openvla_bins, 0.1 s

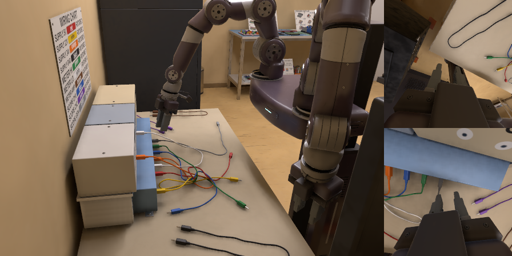R -124 -7 1240, -26 91 34, -54 -42 73, 30. L 260 188 684, 6 80 59, -55 -47 69, 32. Base. Camera 1415, 1 -90 -43

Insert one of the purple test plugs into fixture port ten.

127 125 136 131 103 111 81 128 128 128 128 128 128 86 128 128 128
